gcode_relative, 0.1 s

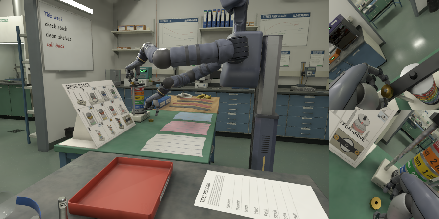R 542 -4 873, 0 0 -100, 100 0 0, 31, tips 15 15 124, 15 78 125, 6 44 75, -10 40 66, -21 39 59. L 651 20 1071, 0 0 -100, -100 1 0, 9, tips 4 -31 124, 27 -64 126, 6 -45 70, -10 -42 62, -22 -41 56. Base. Camera 117 1311 1150, 25 -95 -18, -97 -25 1

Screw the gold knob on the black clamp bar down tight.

T2 G91 G1 X0.0 Y0.0 Z0.0 A0.0 B0.0 C0.0 S0.1
